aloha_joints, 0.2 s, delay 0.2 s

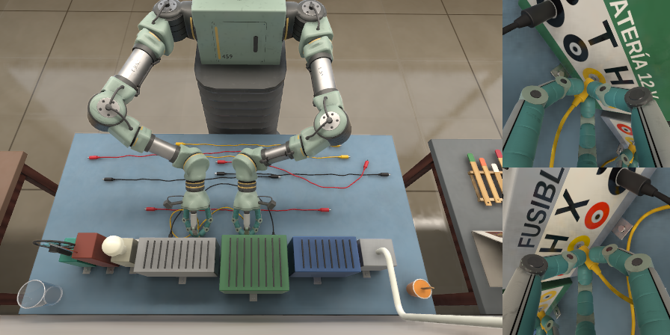R joints 88 27 -124 102 39 -73 -47, 642 -140 54, 79 0 -61, -61 0 -79, 8, tips 0 -9 144, 12 6 145, -13 6 146. L joints 83 12 -116 93 47 -84 -47, 642 25 53, 80 0 -60, 60 -1 80, 8, tips 0 10 145, 12 -5 145, -13 -5 145. Torso joints 379. Base. Camera 861 32 1007, -44 1 -90, 0 100 1
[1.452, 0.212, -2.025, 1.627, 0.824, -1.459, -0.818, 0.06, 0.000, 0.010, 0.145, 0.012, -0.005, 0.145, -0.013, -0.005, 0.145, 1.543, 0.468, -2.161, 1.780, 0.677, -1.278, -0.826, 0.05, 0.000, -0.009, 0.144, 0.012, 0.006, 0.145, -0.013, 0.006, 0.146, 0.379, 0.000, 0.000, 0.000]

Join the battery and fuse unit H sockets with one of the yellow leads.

[1.453, 0.209, -2.025, 1.597, 0.818, -1.431, -0.839, 0.00, 0.000, 0.008, 0.144, 0.000, -0.002, 0.140, -0.001, 0.000, 0.140, 1.544, 0.461, -2.161, 1.752, 0.675, -1.254, -0.841, 0.00, 0.000, -0.006, 0.143, 0.002, 0.001, 0.140, -0.002, 0.001, 0.141, 0.379, 0.000, 0.000, 0.000]
